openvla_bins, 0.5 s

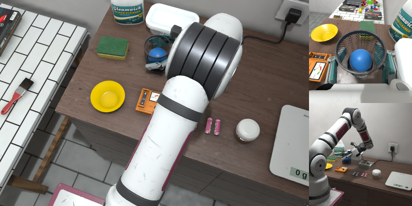R -4 -152 902, -80 9 59, 17 -91 38, 77. Camera 834, -2 -39 -92

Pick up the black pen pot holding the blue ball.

119 122 82 131 161 81 138
